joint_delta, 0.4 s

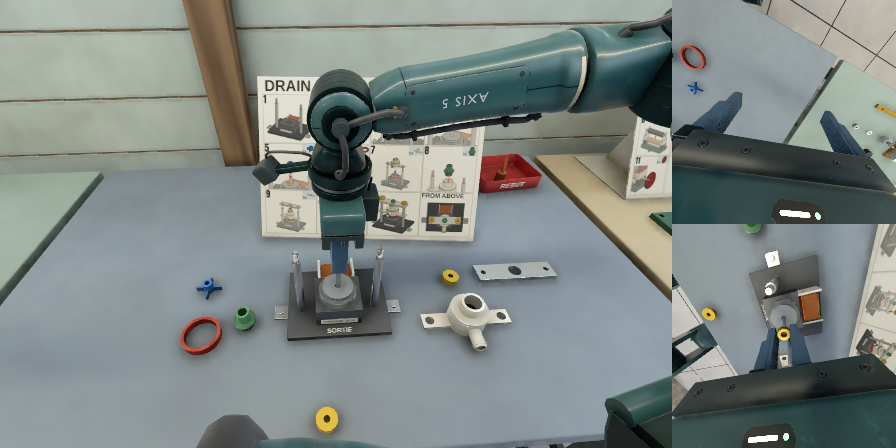R joints 109 35 -106 112 -77 80 -5, 405 -109 926, 0 1 -100, 98 -20 0, 17. L joints 105 71 -86 108 101 -106 39, 401 348 1014, 0 0 -100, 0 100 0, 110. Torso joints 329. Base. Head -16 42. Camera 110 -23 1264, 72 -20 -67, -27 -96 0

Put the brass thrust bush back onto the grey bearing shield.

R472496484502467476508483 B500500500
